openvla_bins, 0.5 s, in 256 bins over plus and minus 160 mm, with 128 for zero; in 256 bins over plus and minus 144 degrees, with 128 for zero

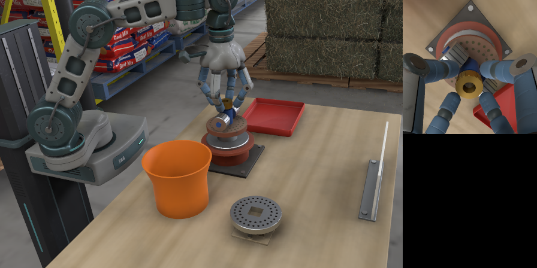R 60 -87 1034, 8 87 49, 39 -48 79, 44, tips 0 -32 157, 31 0 157, 0 32 157, -32 0 157. Base. Camera 605, -8 -87 -48

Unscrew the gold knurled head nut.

128 128 128 132 176 155 71 128 128 128 128 128 128 128 128 128 128 128 128 128 128 128
